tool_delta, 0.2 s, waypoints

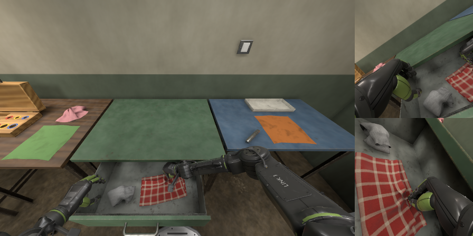R -48 750 315, 0 100 2, -80 -1 60, 0, tips 15 42 124, 23 48 125, 5 47 125, -10 43 56, -22 42 51. L -331 563 181, 15 90 40, 0 41 -91, 41, tips 15 -19 124, 21 -74 126, 4 -75 126, -12 -75 122, -28 -77 109. Base. Head 0 41. Camera 1412, 0 66 75, 100 0 0

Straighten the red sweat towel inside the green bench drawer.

R492497495500506531500t501513495i498493497m500494497r500500500l500500500 L500500500500500500501t500501500i500500500m500500500l500500500 B500500500 E503500
